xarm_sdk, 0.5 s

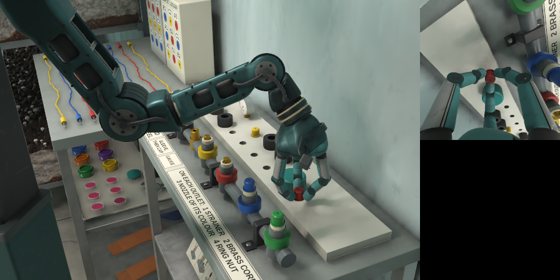R 206 -464 928, 0 -1 -100, 28 96 -1, 19, tips 0 -17 153, 15 9 153, -16 9 153. Base. Camera -560 -566 1468, 82 30 -48, 32 -95 -5
arm.set_servo_cartesian([206.3, -463.5, 927.7, -179.4, 0.0, 163.9])
arm.set_gripper_position(108)
arm.move_thumb(0.0, -17.3, 153.0)
arm.move_index(15.3, 8.9, 153.0)
arm.move_middle(-15.6, 9.0, 153.2)
base.move(0.0, 0.0, 0.0)

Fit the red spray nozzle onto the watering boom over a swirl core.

arm.set_servo_cartesian([232.2, -357.4, 973.0, -179.8, -0.3, 163.4])
arm.set_gripper_position(87)
arm.move_thumb(0.0, -16.7, 152.8)
arm.move_index(14.2, 8.3, 152.7)
arm.move_middle(-13.7, 8.1, 152.2)
base.move(-0.2, 0.0, 0.0)
